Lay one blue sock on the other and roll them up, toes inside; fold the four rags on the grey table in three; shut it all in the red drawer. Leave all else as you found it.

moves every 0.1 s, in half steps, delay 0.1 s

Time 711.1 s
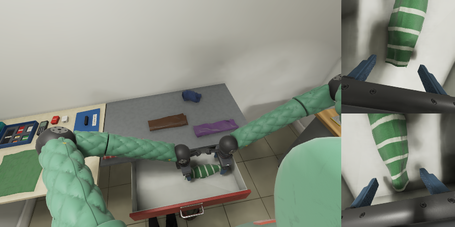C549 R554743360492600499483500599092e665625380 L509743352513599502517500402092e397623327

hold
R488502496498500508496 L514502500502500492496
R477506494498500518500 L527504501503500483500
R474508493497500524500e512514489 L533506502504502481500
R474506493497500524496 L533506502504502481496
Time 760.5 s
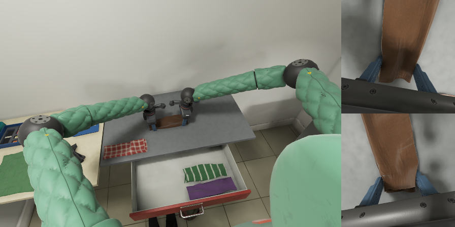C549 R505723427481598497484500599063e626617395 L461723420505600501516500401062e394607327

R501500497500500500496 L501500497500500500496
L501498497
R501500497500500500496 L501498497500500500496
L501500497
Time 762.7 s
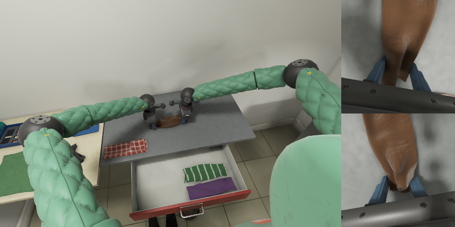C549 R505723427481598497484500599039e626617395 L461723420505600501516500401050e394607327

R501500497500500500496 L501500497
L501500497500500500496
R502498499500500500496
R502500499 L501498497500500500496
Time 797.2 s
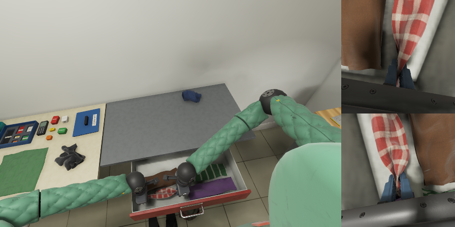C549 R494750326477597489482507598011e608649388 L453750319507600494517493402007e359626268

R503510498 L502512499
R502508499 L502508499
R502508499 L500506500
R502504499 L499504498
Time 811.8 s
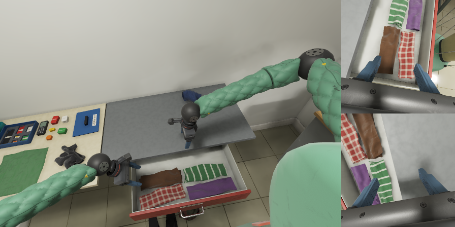C549 R507702381486599498484500599088e633606394 L451705332557582509516500401073e351609234

R524492590501500497500 L501490504504500488500
R524490590502500499504 L501490504503500486500
R524490590501500497500 L501490504501500487500
R525490592501500497503e494494502 L502488506501500487503
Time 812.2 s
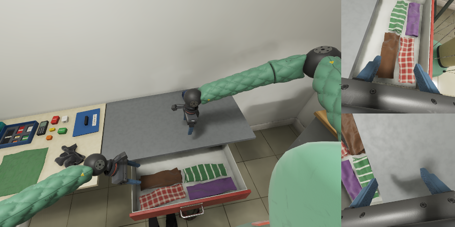C549 R512701402487599498484500599095e638603393 L451703334565576511516500401073e351610232

R523490593503500498500 L502490506503500486500
R524490590503500498504 L501490504504500488500
R524490590501500497500 L501488504502500489500
R525488592501500497503 L503488505501500487503
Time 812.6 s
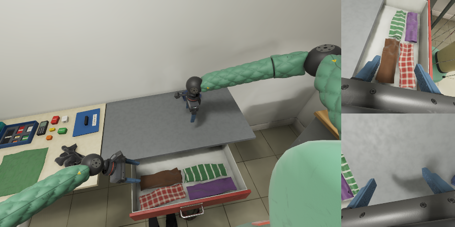C549 R517700423490599498483500599102e638602393 L450701335572569512516500401076e351611231

R524490590 L503488505501500487500
R525490592502500496504e471506507 L501488504504500488500
R524490594e465502509 L501488504504500488500
R521490589 L501490504501500487500e501508512
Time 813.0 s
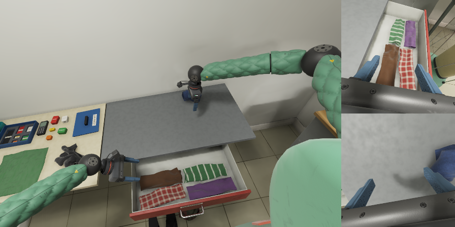C549 R522698443492600498483500599109e636602393 L450699337578561513516501401079e351612230

R512496576502500496500 L501492504501500487500e501510512
R501502559501500494500 L502492503503500486500e502510513
R495506554502500496500 L503494501503500483500
R493506550502500496500 L501494502503500483500
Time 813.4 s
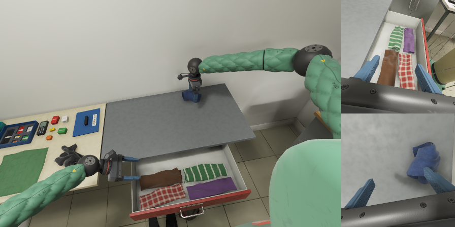C549 R523698460495600499483501599109e630602395 L450698338584552514516500401079e351613229

R494506552502500496500 L501494502503500486500
R493506550502500496500 L503494501503500486500
R496506551502502496500 L503494501503500486500
R495506547502500496500 L503494501501500487500
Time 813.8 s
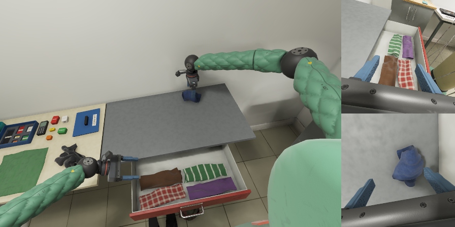C549 R521700471498600499483500599109e620605397 L450698339590542515516500401079e351616229

R498502530 L503494501502500492500
R501498509502500499500
hold
hold
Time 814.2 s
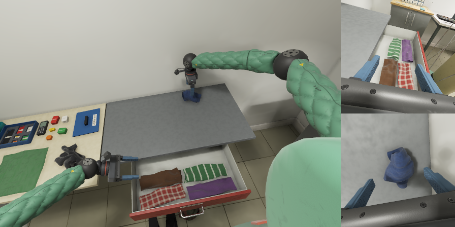C549 R521701477500600500484500599109e614607397 L450697339592537515516500401079e352617229

hold
hold
R506512501500510500500
R510524501500520500500 L502498499
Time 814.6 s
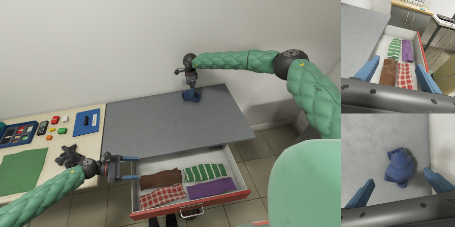C549 R521701477500600500485500599109e613607397 L450697339591537515516500401079e352617229

R513528501499522498500
R513528501500520500500
R509528499500514500500
R504526499
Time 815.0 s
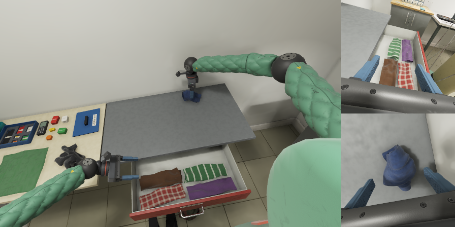C549 R523709478500600500500500600109e613610397 L450697339591537515516500401079e352617229

R501528497
R503530498
R503528498
R502526499
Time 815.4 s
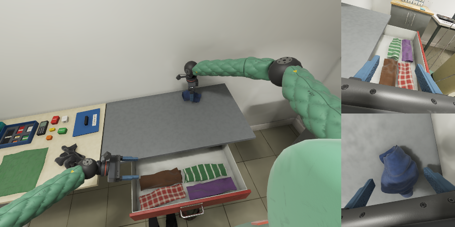C549 R523716478500600500501500600109e611615397 L450697339591537515516500401079e352617229

R502522499
R502516499
R502512499
R502512496
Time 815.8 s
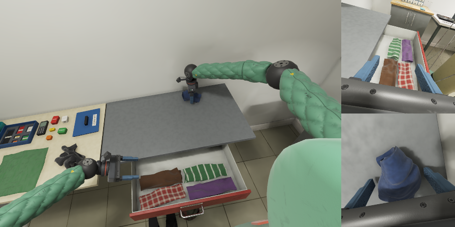C549 R523721478500600500501500600109e609618396 L450697339591537515516500401079e352617229

R503506498
hold
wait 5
R502496496
hold
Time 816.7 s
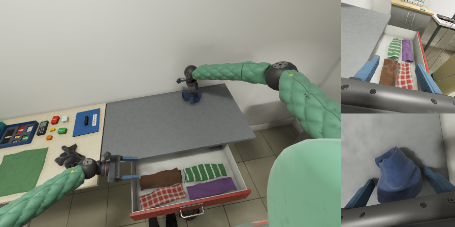C549 R523722478500600500501500600109e609619396 L450697339591537515516500401079e352617229

hold
hold
R503498498500500500497
R503498498500500500496
R502496499
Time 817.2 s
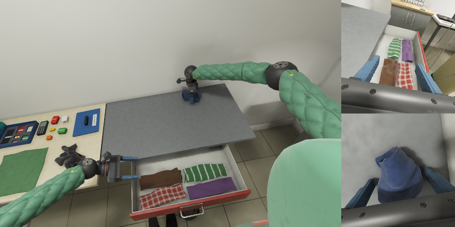C549 R523722477500600500501500600105e609619396 L450697339591537515516500401079e352617229

R502496499501500502497
hold
R503496498500500500497
hold
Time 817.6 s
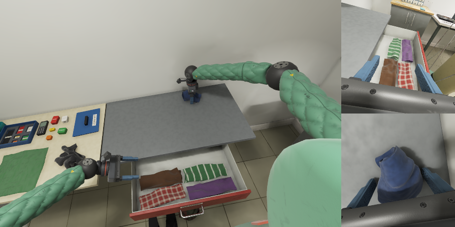C549 R523722477500600500501500600098e610619396 L450697339591537515516500401079e352617229

R502498499500500500497
R502498499
R502496499500500500497
R503496498
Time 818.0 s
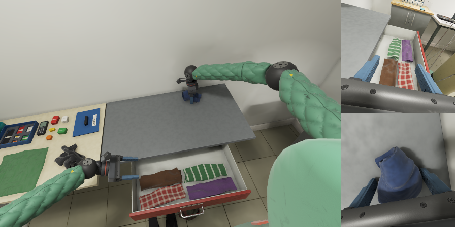C549 R523722478500600500501500600093e609619396 L450697339591537515516500401079e352617229

R503496498500500500497
hold
R501496497500500500497
hold
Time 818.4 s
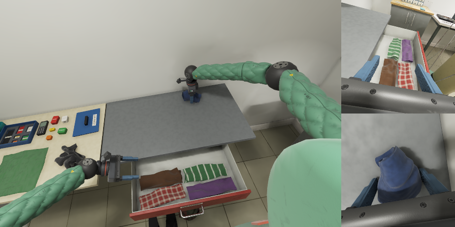C549 R523722478500600500501500600087e609619396 L450697339591537515516500401079e352617229

R502498499500500500497
hold
R503496498501500502497
R503496498
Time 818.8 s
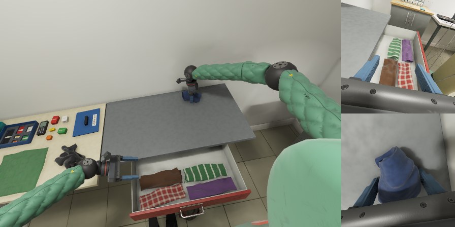C549 R523722478500600500501500600081e609619396 L450697339591537515516500401079e352617229

R503496498500500500497
hold
hold
hold
hold
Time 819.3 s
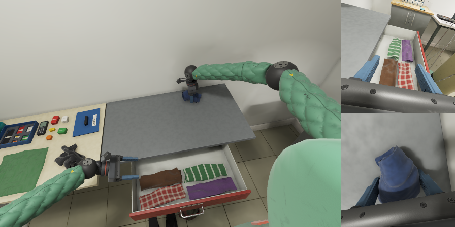C549 R523722477500600500501500600078e609619396 L450697339591537515516500401079e352617229

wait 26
R502498499500500500497
R502498499500500500509
hold
R503496498500500500497
hold
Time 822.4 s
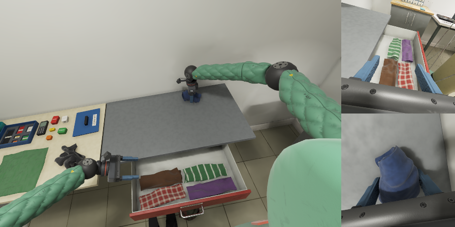C549 R523722478500600500501500600077e609619396 L450697339591537515516500401079e352617229

hold
R502496499501500502497
hold
R503498498500500500497
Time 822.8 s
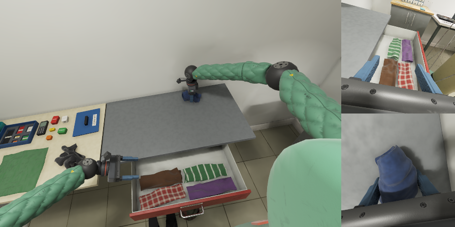C549 R523722478500600500501500600069e609619396 L450697339591537515516500401079e352617229

hold
R501498497500500500497
hold
R502496499500500500497
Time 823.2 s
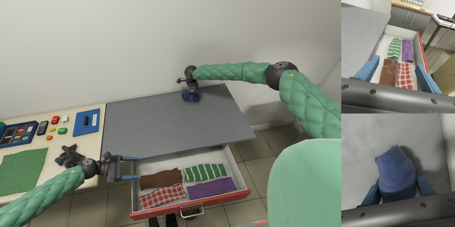C549 R523722477500600500501500600063e609619396 L450697339591537515516500401079e352617229

hold
R503496498500500500497
hold
R502496499500500500497
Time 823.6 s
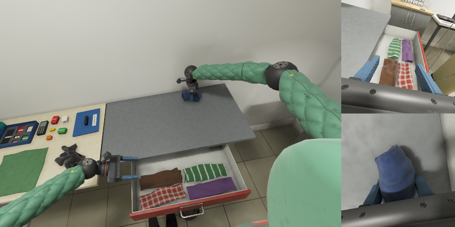C549 R523722478500600500501500600057e609619396 L450697339591537515516500401079e352617229

hold
R502498499500500500497
R503498498
R503496498501500502497
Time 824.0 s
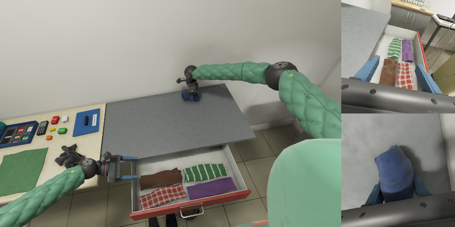C549 R523722478500600499501501600051e609619396 L450697339591537515516500401079e352617229

R503496498
R503496498500500500497
R501498497
hold
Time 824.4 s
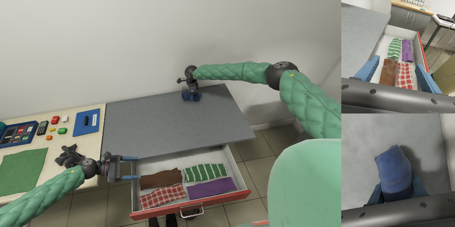C549 R523722478500600500501500600045e610619396 L450697339591537515516500401079e352617229

hold
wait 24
R503496498500500500497
hold
hold
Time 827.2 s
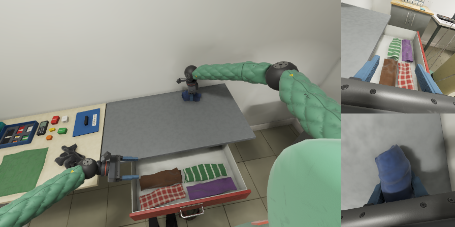C549 R523722477500600500501500600045e609619396 L450697339591537515516500401079e352617229

R502498499500500500497
hold
R502496499500500500497
hold
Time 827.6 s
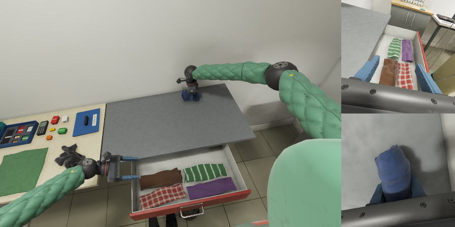C549 R523722478500600499501501600037e609619396 L450697339591537515516500401079e352617229

R502498499501500502497
hold
R503496498500500500497
hold
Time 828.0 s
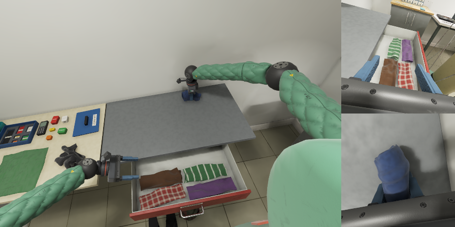C549 R523722478500600500501500600032e609619396 L450697339591537515516500401079e352617229

hold
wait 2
R502494496500500500540
R502492496500500500497
R502490499
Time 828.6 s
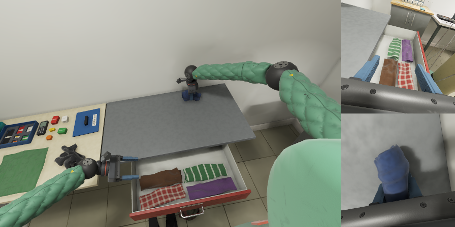C549 R523722477500600500501500600033e609619396 L450697339591537515516500401079e352617229

R502488499502500499497
R502484499503500501497
R503482498501500502490
R503480498500500500497
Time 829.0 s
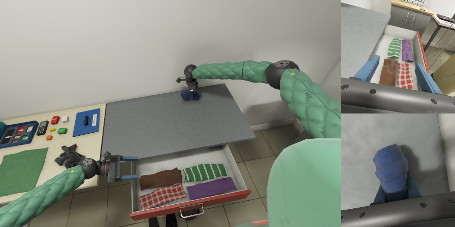C549 R523720477500600500501500600035e610618396 L450697339591537515516500401079e352617229

R502480496500500500497
R502480496
R502480496e482500502
R503480498500500500497e479496502
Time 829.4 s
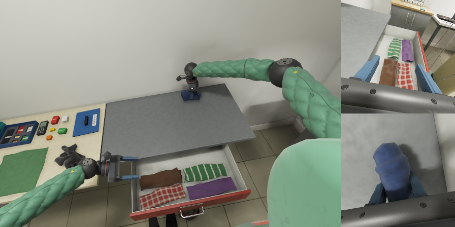C549 R523716477500600500501500600048e612615397 L450697339591537515516500401079e352617229

R504478495
R506478484500498500500
R508480473498496501497
R509478470
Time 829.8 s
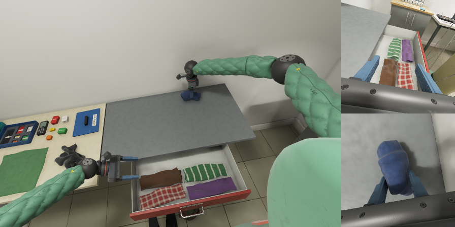C549 R523712476500600501500499600045e614612397 L450697339591537515516500401079e352617229

R509478470500498500497
R509478470500496500500
R507478471500496500497
R509478470500496500500
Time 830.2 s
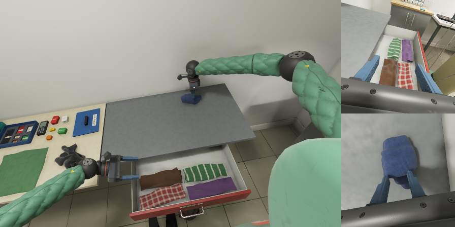C549 R525708469500600500498500600039e620608396 L450697339591537515516500401079e352617229

R509480470500496500497
R507486481
R503494493500500500497
hold
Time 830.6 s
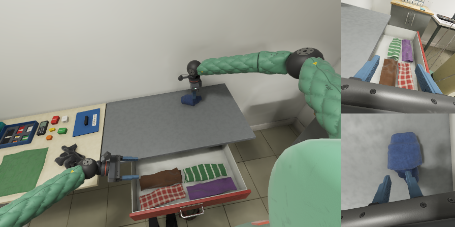C549 R526705464500600501495499600033e625605396 L450697339591537515516500401079e352617229

R502498499
hold
hold
hold
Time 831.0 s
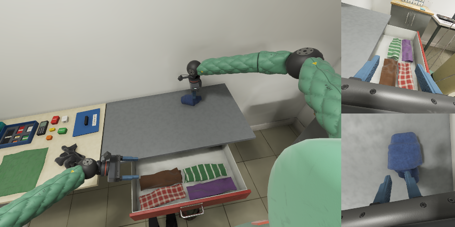C549 R526705464500600501496499600030e625605396 L450697339592537515516500401079e352617229

hold
R524496508499498503497
R545498518499496506500
R557498520497494507500
